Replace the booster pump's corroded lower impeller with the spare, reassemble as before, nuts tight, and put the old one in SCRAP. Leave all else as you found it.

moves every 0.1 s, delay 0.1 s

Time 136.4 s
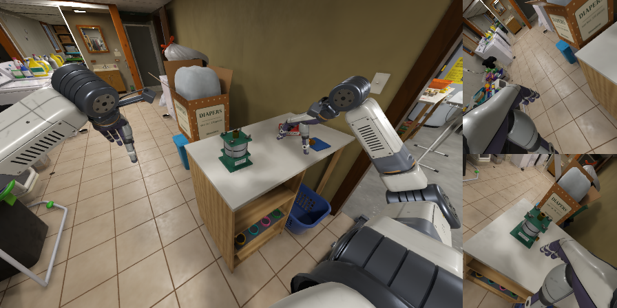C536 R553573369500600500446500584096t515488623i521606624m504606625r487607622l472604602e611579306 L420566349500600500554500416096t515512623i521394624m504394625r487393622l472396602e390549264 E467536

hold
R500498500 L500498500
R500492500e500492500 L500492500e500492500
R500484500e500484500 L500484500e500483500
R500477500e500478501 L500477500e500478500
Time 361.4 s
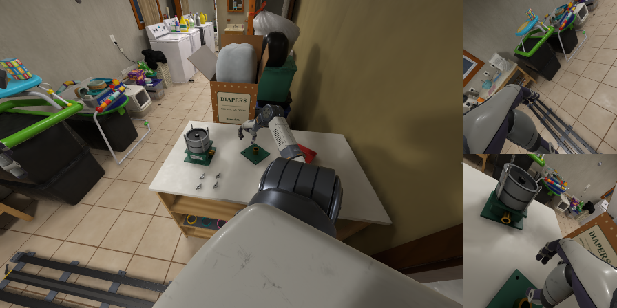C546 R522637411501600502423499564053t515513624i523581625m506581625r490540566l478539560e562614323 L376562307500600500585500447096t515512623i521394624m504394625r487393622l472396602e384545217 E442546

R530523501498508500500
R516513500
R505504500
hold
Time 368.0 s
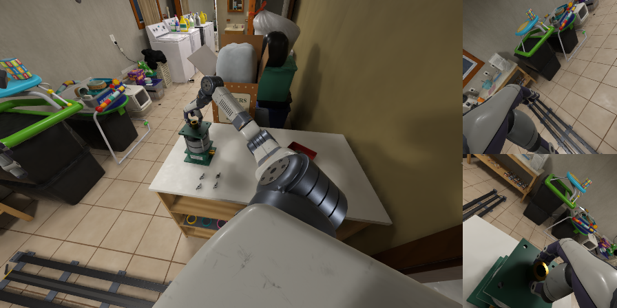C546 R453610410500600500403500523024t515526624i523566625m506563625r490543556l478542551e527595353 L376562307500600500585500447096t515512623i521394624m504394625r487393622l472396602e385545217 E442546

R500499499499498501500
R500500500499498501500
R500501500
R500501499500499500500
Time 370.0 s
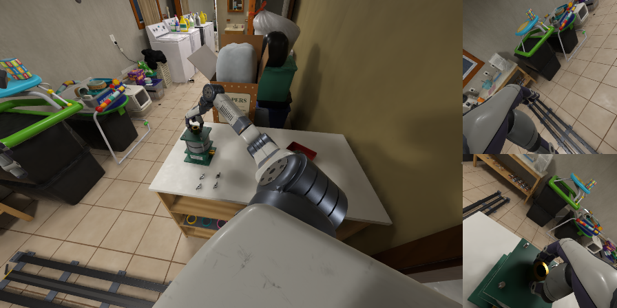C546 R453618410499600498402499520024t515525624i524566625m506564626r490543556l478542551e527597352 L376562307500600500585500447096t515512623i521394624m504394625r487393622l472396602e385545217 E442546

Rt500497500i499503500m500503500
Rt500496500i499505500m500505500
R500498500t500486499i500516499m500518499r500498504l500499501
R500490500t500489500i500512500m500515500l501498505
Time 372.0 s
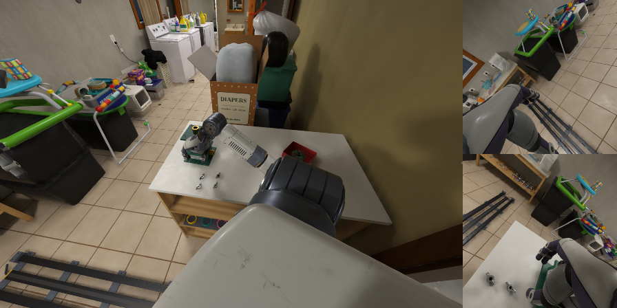C546 R457631368500600500403500524054t515512624i523581625m506581626r490540566l479539559e546615333 L376562307500600500585500447096t515512623i521394624m504394625r487393622l472396602e385545217 E442546

R503539469500501500500
R502535472500501500500
R502529477
R501516487500501500500
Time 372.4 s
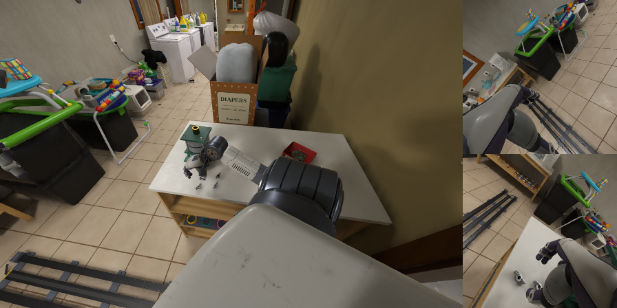C546 R458646356500600500403500526054t515512624i523581625m506581626r490540566l479539559e552621320 L376562307500600500585500447096t515512623i521394624m504394625r487393622l472396602e385545217 E442546

hold
hold
hold
hold
hold
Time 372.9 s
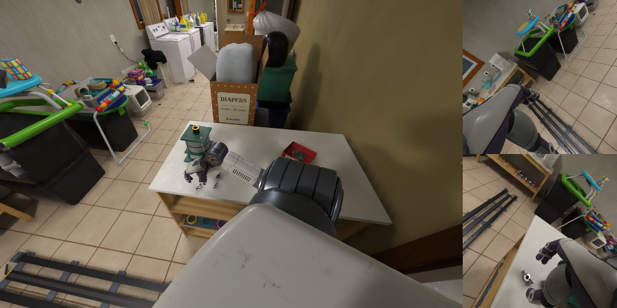C546 R458649353500600500404500526054t515512624i523581625m506581626r490540566l479539559e553622316 L376562307500600500585500447096t515512623i521394624m504394625r487393622l472396602e385545217 E442546

R500500501
hold
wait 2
R500506500500505500500t500512500i500488500m500488500
R500513500500509500500
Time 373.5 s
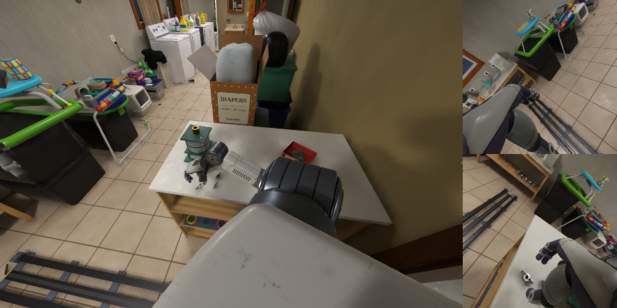C546 R458649354500600500404500526054t515512624i523581625m506581626r490540566l479539559e553622316 L376562307500600500585500447096t515512623i521394624m504394625r487393622l472396602e385545217 E442546

R500519499500509499500t500511500i500488500m500488500
R500521500500506499500t500503500i500495500
R499520500500503500500t500502500i500497500
R500516500t500503500
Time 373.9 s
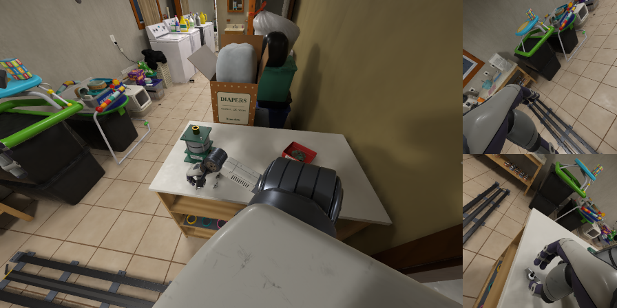C546 R458656354500600500407500537028t515524624i524567625m506567626r490540566l479539559e552625311 L376562307500600500585500447096t515512623i521394624m504394625r487393622l472396602e385545218 E442546

R500509500t501505499i500497500m500497499r500500499
Rt500502500i500499500m500500499r499500500
Rt501504499i500498499m500498499r500500499
Rt501508498i500497499m500497499r500500498l500501498
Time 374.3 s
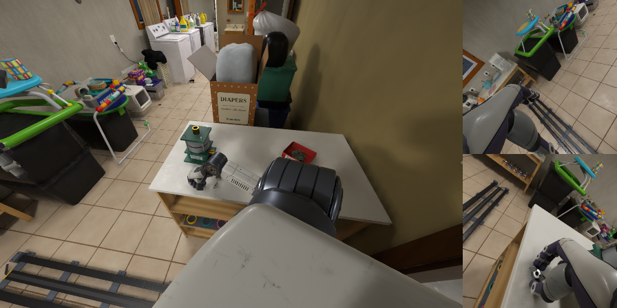C546 R458660354500600500408500538023t515527624i524565625m506565625r490540566l479539559e552626310 L376562307500600500585500447096t515512623i521394624m504394625r487393622l472396602e384545218 E442546

Rt501510498i500496499m500494499r500500497l501500497
Rt501513497i499494499m500493498r500500497l501500497
Rt501511497i499494499m499494498r500500497l501500497
Ri499493498m499495498r500500497
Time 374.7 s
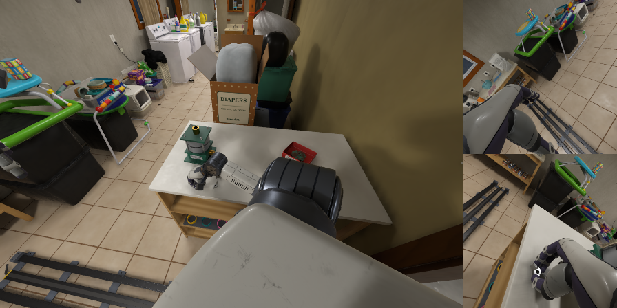C546 R458660354500600500407500538010t516536622i523562624m506560624r490540563l479539556e552626309 L376562307500600500585500447096t515512623i521394624m504394625r487393622l472396602e385545217 E442546

Rt500509497i499493498m500494498r500500497l500500498
Ri499493498r500500497l500500498
Rm500495499l500501498
Rt500510497r500501498l500501498
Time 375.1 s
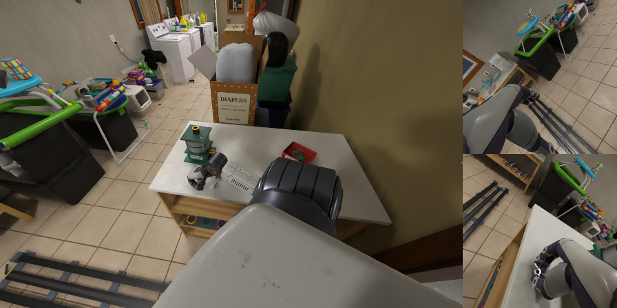C546 R458660354500600500407500538008t516536622i523561624m506559624r491539559l479539553e552626309 L376562307500600500585500447096t515512623i521394624m504394625r487393622l472396602e385545217 E442546

Ri499493498
Rt500511496m500494498l500501499
Rr499501499
hold
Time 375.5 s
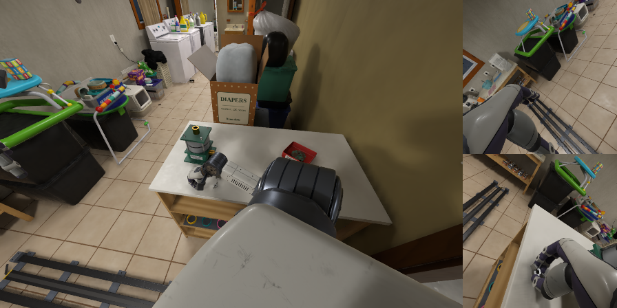C546 R458660354500600500407500538008t516536623i523560624m506558624r491540557l479541552e552626309 L376562307500600500585500447096t515512623i521394624m504394625r487393622l472396602e385545217 E442546

hold
R500489500i499493498r500502499l500501499e497501501
R500477502
R498467510
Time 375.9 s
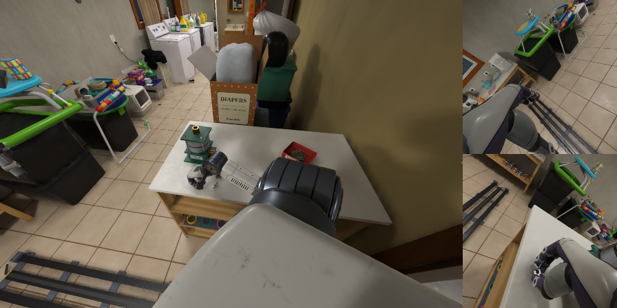C546 R458657354500600500407500538008t516536622i524560625m506558624r490542556l478542551e552626309 L376562307500600500585500447096t515512623i521394624m504394625r487393622l472396602e385545217 E442546

R496462518500499500500
R494458525500498500500
R494456529500498500500
R494456531500498500500
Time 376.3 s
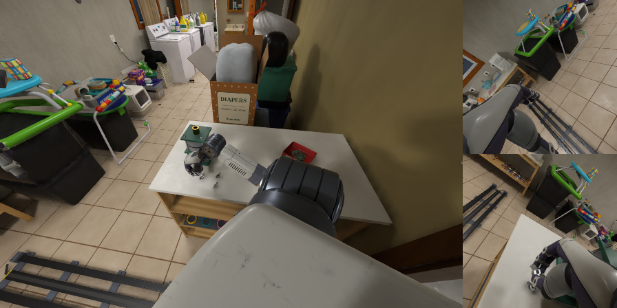C546 R456641362500600500407500536008t516536622i524560625m506558624r490543556l478542551e548623320 L376562307500600500585500447096t515512623i521394624m504394625r487393622l472396602e385545217 E442546

R494456531500498500500
R494458531500498500500
R494461530500498500500e479481529
R494467531500498500500
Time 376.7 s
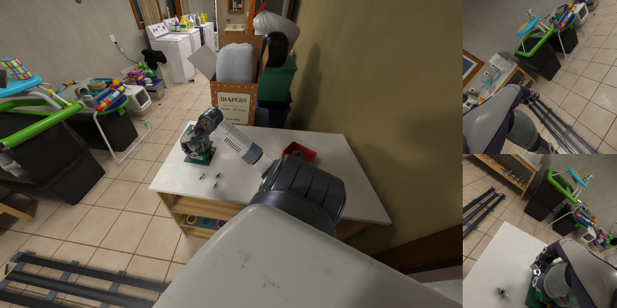C546 R453622376500600500406500533008t516536622i524560625m506558624r490543556l478542551e541614335 L376562307500600500585500447096t515512623i521394624m504394625r487393622l472396602e385545217 E442546

R493470534500498500500
R492472539500498500500
R492474540500498500500
R493480535500498500500
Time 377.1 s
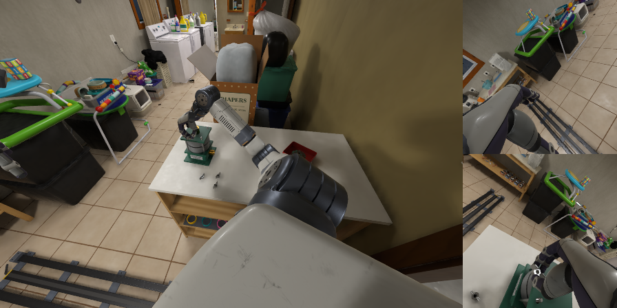C546 R450609391500600500405500530008t516536622i524560625m506558624r490543556l478542551e532605346 L376562307500600500585500447096t515512623i521394624m504394625r487393622l472396602e385545217 E442546

R495487529501498500500
R495493529501498500500
R494497533500498501500
R492500540500498501500
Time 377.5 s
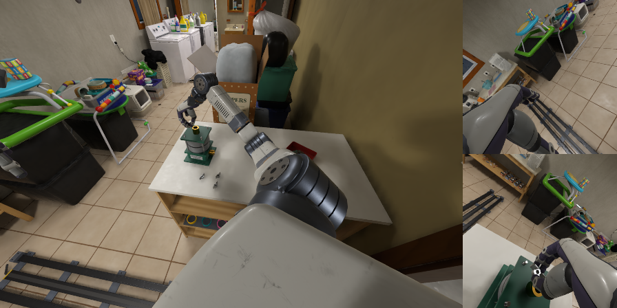C546 R448604404500600500404500527008t516536622i524560625m506558624r490543556l478542551e525597353 L376562307500600500585500447096t515512623i521394624m504394625r487393622l472396602e385545218 E442546

R490502545501497500500
R492506539
R494512527501498500500
R497519515
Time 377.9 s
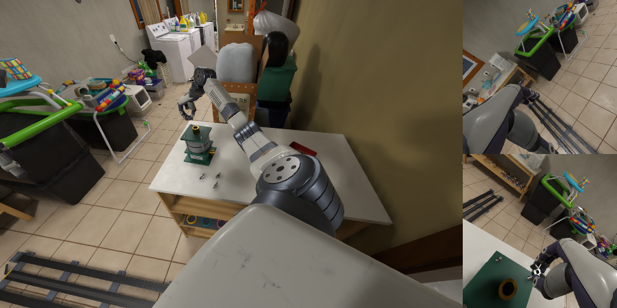C546 R445606421500600500403500524008t516536622i524560625m506558624r490543556l478542551e515588357 L376562307500600500585500447096t515512623i521394624m504394625r487393622l472396602e385545217 E442546

R499523506
R500517501
hold
R500501499
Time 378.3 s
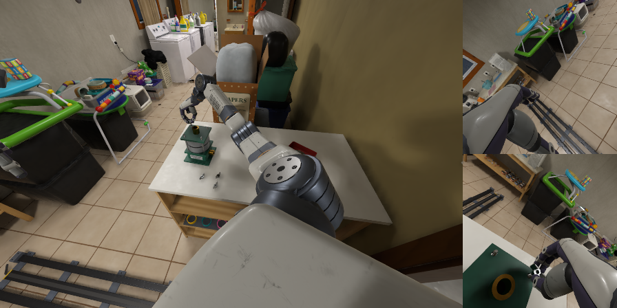C546 R444613424500600500403500523008t516536622i524560625m506558624r490543556l478542551e512588357 L376562307500600500585500447096t515512623i521394624m504394625r487393622l472396602e384545217 E442546

R500500499
hold
R502501500
R503504500
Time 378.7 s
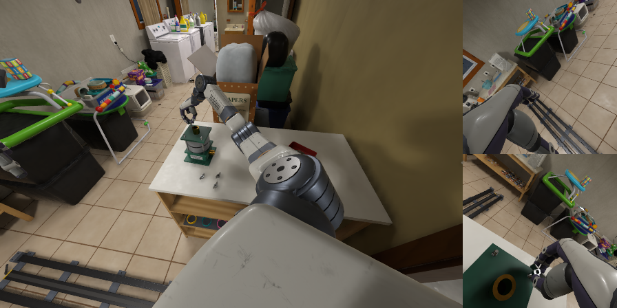C546 R444614423500600500403500523008t516536622i524560625m506558624r490543556l478542551e513588357 L376562307500600500585500447096t515512623i521394624m504394625r487393622l472396602e385545218 E442546

R502505500
R500505500
R500506499
R500507499t501511497m500493497
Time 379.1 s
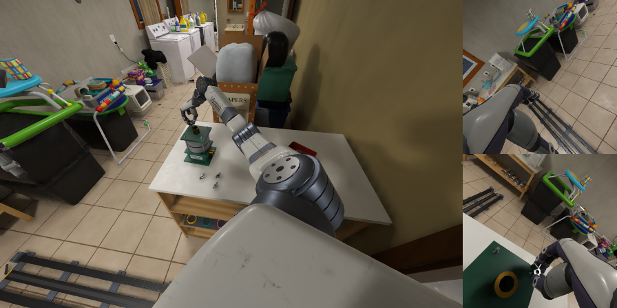C546 R445616423500600500403500523008t516536622i524560625m506558624r490543556l478542551e513589356 L376562307500600500585500447096t515512623i521394624m504394625r487393622l472396602e385545217 E442546

R500505500
hold
hold
Rt501509497i499494498m499495497
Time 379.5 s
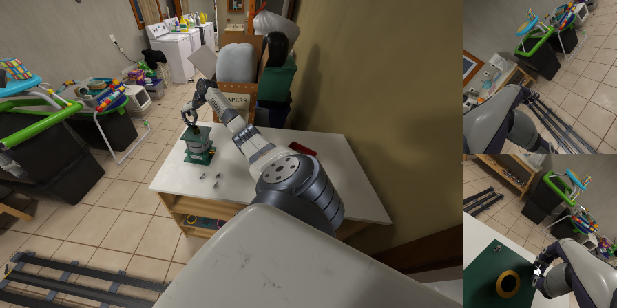C546 R445617423500600500403500523008t516536623i524560625m507558624r490543556l478542551e513590356 L376562307500600500585500447096t515512623i521394624m504394625r487393622l472396602e385545217 E442546

hold
hold
R500501500t500507498i499496499m500496499
Rt500502500i500499500m500499500
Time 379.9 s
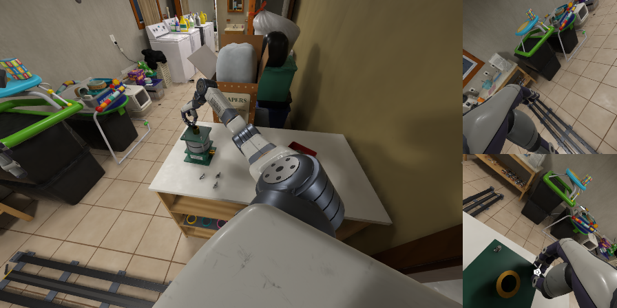C546 R445617423500600500403500523008t516536623i524560625m506558624r490543556l478542551e513590356 L376562307500600500585500447096t515512623i521394624m504394625r487393622l472396602e385545217 E442546

Rt500499500i500501500m500501500
Rt500497500i500503500m500503500
Rt500495500i500505500m500505500
R501498500t500489500i500510500m500513500r500500503l500498504
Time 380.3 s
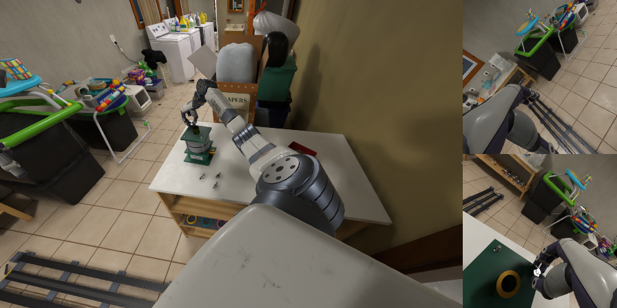C546 R445618423500600500403500523013t516533623i524563625m506560624r490543556l478542551e513590356 L376562307500600500585500447096t515512623i521394624m504394625r487393622l472396602e385545217 E442546

R500488500i500508500r500499504l500499503
R500477499t499493501m500506501r500498507l501498506
R501472496l500500503
R503473490r500501503l500500503
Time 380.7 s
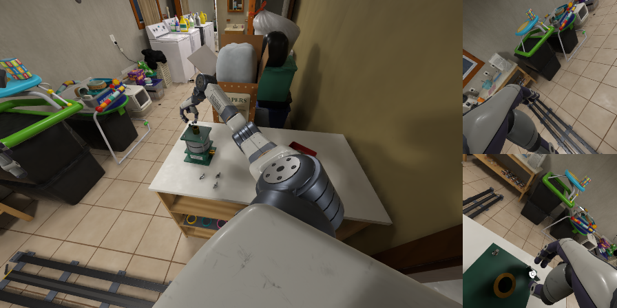C546 R445611423500600501403500523034t516523624i524571625m506572625r490541562l478540556e513588357 L376562307500600500585500447096t515512623i521394624m504394625r487393622l472396602e385545217 E442546

R506482478r500500502l500500502
R510492466499501500500r500500502
R512498459
R512500459499501500500r500499501l501500501
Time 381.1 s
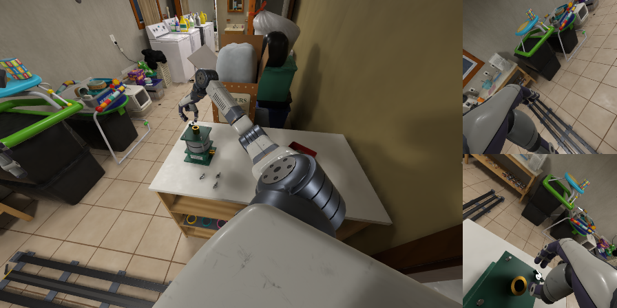C546 R448605412500600500403500524035t515522625i524571625m506571625r490541565l478540558e520591356 L376562307500600500585500447096t515512623i521394624m504394625r487393622l472396602e385545217 E442546

R510502464
R508505471m500501500l500499501
R508511470l500499501e517518486
R510518463500501500500e520523480
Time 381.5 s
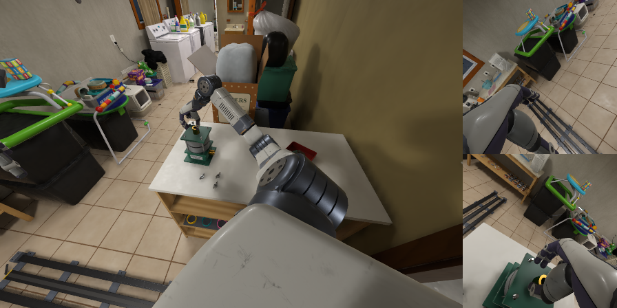C546 R452606398500600500403500525035t515522625i524571625m506572625r490540566l478539559e530598351 L376562307500600500585500447096t515512623i521394624m504394625r487393622l472396602e385545218 E442546

R512523459
R512525460
R510525468
R506525477499501500500
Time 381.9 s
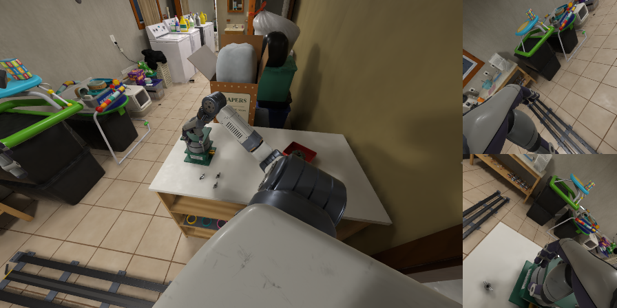C546 R457616381500600501403500526035t515522625i524571625m506572625r490540566l479539560e539608342 L376562307500600500585500447096t515512623i521394624m504394625r487393622l472396602e384545218 E442546

R504532483
R503541485
R504549485
R504551486
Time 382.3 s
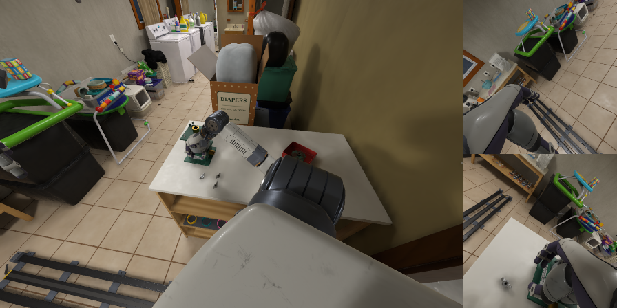C546 R459631373500600500404500527035t515522625i524571625m506572625r490540566l479539560e545615332 L376562307500600500585500447096t515512623i521394624m504394625r487393622l472396602e385545217 E442546

R504547487e508515473
R503538490
R502522494
hold
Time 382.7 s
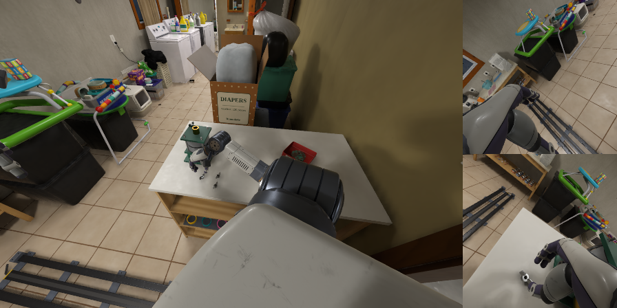C546 R460649368500600500404500527035t515522625i524571625m506572626r490540566l479539560e549621321 L376562307500600500585500447096t515512623i521394624m504394625r487393622l472396602e385545217 E442546

hold
hold
R499508501500504500500t500505500i500496501m500495500
R498517501500507500500
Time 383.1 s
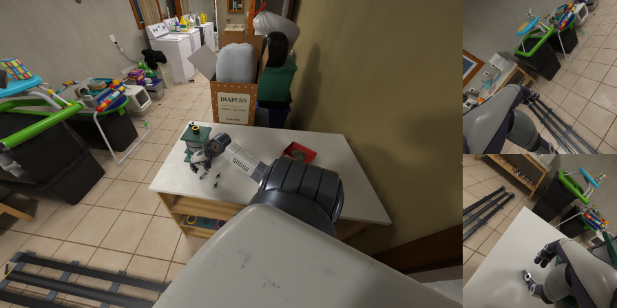C546 R460649368500600500404500527035t515522625i524571625m506572625r490540566l479539560e550622320 L376562307500600500585500447096t515512623i521394624m504394625r487393622l472396602e385545217 E442546

R499521501t500504500i500496500m500495500
R499519500t500506499i499497499m500497499l500500499
R500516500t500501500i500499500m500499500l501500500
R500512500
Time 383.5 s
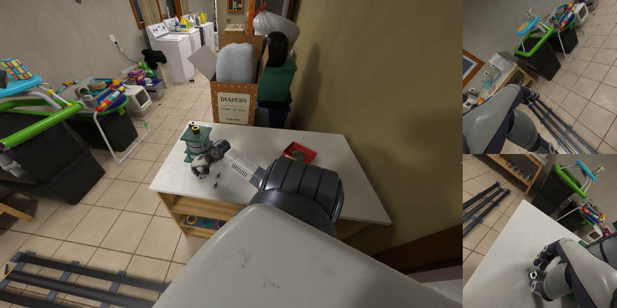C546 R460658368500600500405500532022t515529624i523566625m506566625r490540566l478539559e549624317 L376562307500600500585500447096t515512623i521394624m504394625r487393622l472396602e385545217 E442546

R500507500
R500503500
hold
Rt500499500
Rt500505500i500494500m500495500
hold
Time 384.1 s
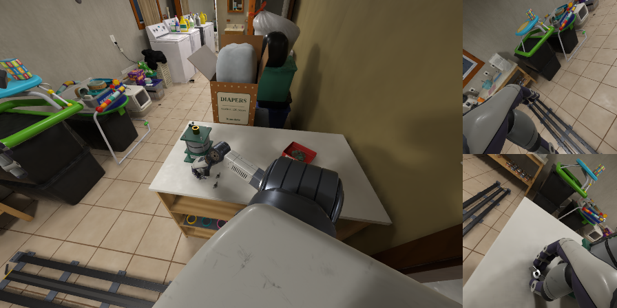C546 R460660369500600500405500532024t515528624i524567626m506566625r490540566l479539560e549624316 L376562307500600500585500447096t515512623i521394624m504394625r487393622l472396602e385545218 E442546

Ri500493500m500494500
Rt500505500i500493500m500494500
Rt500505500i500493500m500494500
Rt500501499m500494499
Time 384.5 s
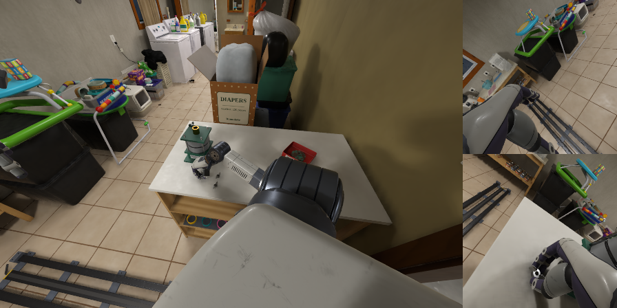C546 R460660369500600500405500532012t515532625i524559626m506559626r490540566l479539560e549624316 L376562307500600500585500447096t515512623i521394624m504394625r487393622l472396602e384545218 E442546

Rt500503499i499496499m500499499
Rt501511497i498494497m500497498r500500499l500500499
Rt502518495i498492497m500495498r500500497l500500497
Rt502520493i498490496m500493496
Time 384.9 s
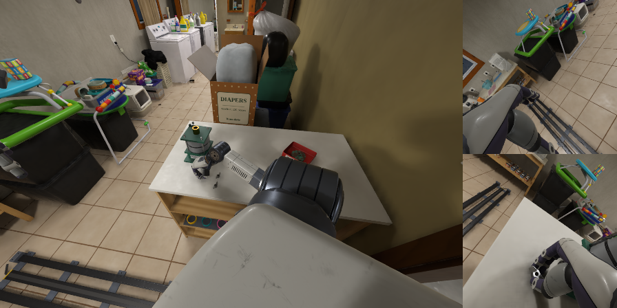C546 R460660369499600500405499532009t515532625i524557626m506557625r490540566l479539559e549624316 L376562307500600500585500447096t515512623i521394624m504394625r487393622l472396602e385545218 E442546

Rm499492496r500500497l501500497
Rt502518494i498489496m499492496r500500497
Rr500500497l501501498
Ri497489496r500500497l500500498
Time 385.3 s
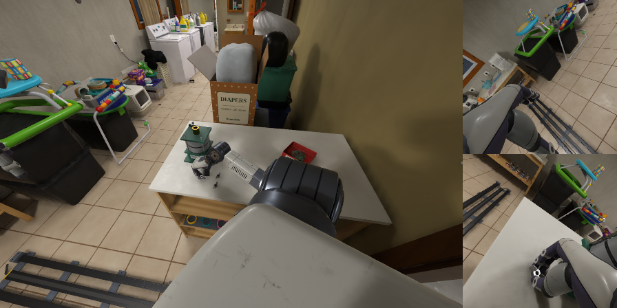C546 R460660369499600500405499532007t515535624i525557626m506556625r490540562l479539556e549624316 L376562307500600500585500447096t515512623i521394624m504394625r487393622l472396602e385545217 E442546

hold
Rr500501497l500500498
hold
hold
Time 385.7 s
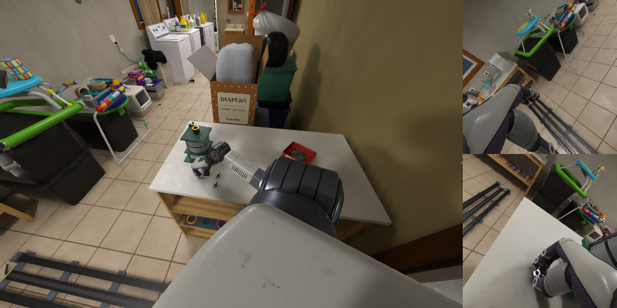C546 R460660369500600500405499532007t515534624i524557626m506556625r491540559l479539553e549624316 L376562307500600500585500447096t515512623i521394624m504394625r487393622l472396602e385545218 E442546

R501491500r499501499l500501499
R500479501
R498467504
R496461506m500493497r500502499l500501499e492493518
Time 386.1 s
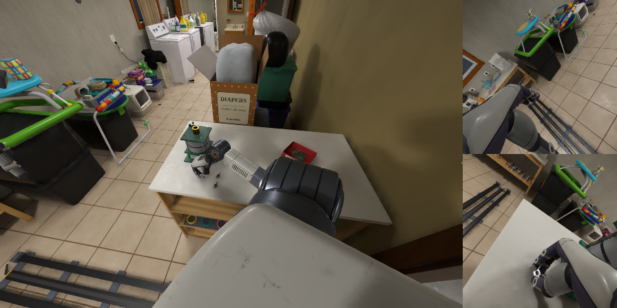C546 R460656369500600500405500532007t515534624i524557626m506556625r490541557l479540552e549624317 L376562307500600500585500447096t515512623i521394624m504394625r487393622l472396602e385545217 E442546

R494454509e488491523
R492451511500499499500e485488527
R491449513
R492452513500499500500
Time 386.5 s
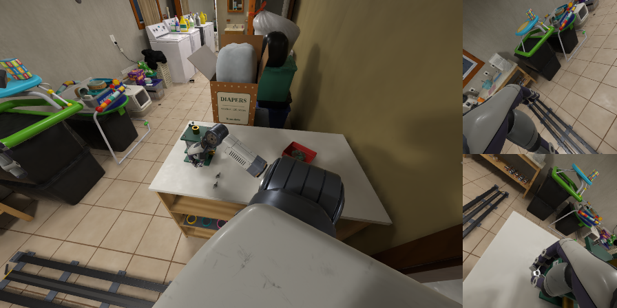C546 R457637372500600500405500532007t515534624i524557626m506556625r490543556l478541551e545620327 L376562307500600500585500447096t515512623i521394624m504394625r487393622l472396602e385545217 E442546

R492460513
R491467515499498500500
R488474519
R485479524500498500500
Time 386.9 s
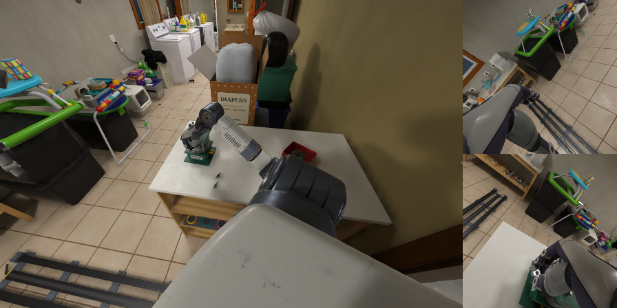C546 R454619378500600500405500530007t515534624i524557626m506556625r490543556l478541551e538612338 L376562307500600500585500447096t515512623i521394624m504394625r487393622l472396602e384545218 E442546

R480480531500497500500
R477481536500497500500
R476487537501497501500
R478496533501497501500
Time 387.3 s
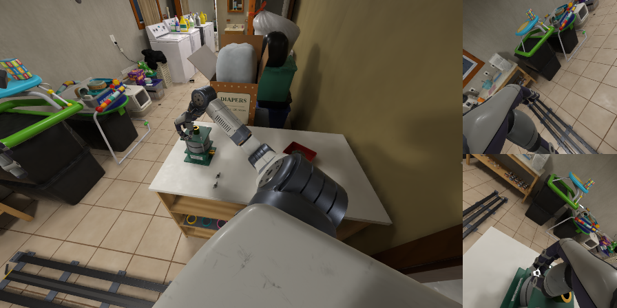C546 R446611391501600499404501527007t515534624i524557626m506556625r490543556l478541551e527604348 L376562307500600500585500447096t515512623i521394624m504394625r487393622l472396602e384545217 E442546

R484506524
R491514513500499500500
R496512505
hold
